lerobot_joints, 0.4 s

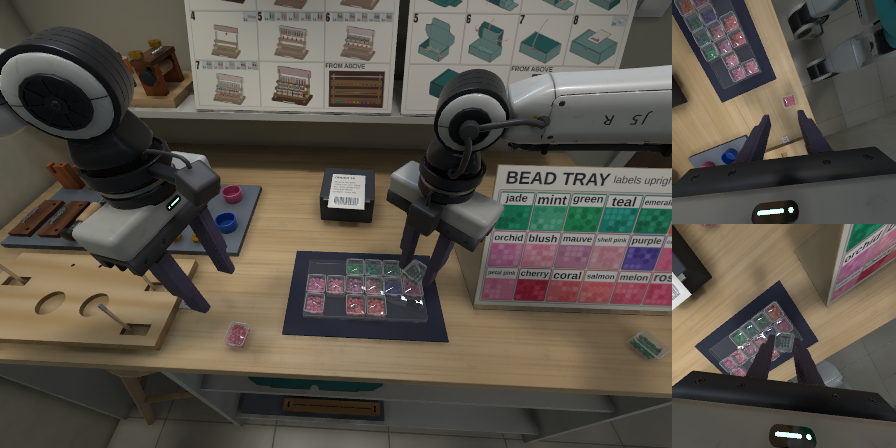R joints 107 34 -106 109 -79 80 -63, 417 -129 99, -1 -1 -100, -72 -70 1, 34. L joints 108 51 -97 124 105 -86 -34, 358 172 145, -1 -6 -100, -96 28 -1, 51. Torso joints 273. Base. Camera 150 1 482, 69 1 -72, 1 -100 0
{"right_j1.pos": 107.0, "right_j2.pos": 34.4, "right_j3.pos": -106.5, "right_j4.pos": 109.0, "right_j5.pos": -78.6, "right_j6.pos": 80.0, "right_j7.pos": -62.8, "right_grip.pos": 26, "left_j1.pos": 108.4, "left_j2.pos": 50.6, "left_j3.pos": -97.1, "left_j4.pos": 124.2, "left_j5.pos": 105.1, "left_j6.pos": -86.1, "left_j7.pos": -33.8, "left_grip.pos": 40, "t1.pos": 272.6, "forward.pos": 0.0, "left.pos": 0.0, "turn_left.pos": 0.0}

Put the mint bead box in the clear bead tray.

{"right_j1.pos": 100.3, "right_j2.pos": 15.3, "right_j3.pos": -102.8, "right_j4.pos": 89.2, "right_j5.pos": -79.9, "right_j6.pos": 80.3, "right_j7.pos": -90.9, "right_grip.pos": 22, "left_j1.pos": 112.0, "left_j2.pos": 57.5, "left_j3.pos": -97.2, "left_j4.pos": 126.3, "left_j5.pos": 106.1, "left_j6.pos": -92.1, "left_j7.pos": -22.1, "left_grip.pos": 40, "t1.pos": 272.4, "forward.pos": 0.0, "left.pos": 0.0, "turn_left.pos": 0.0}
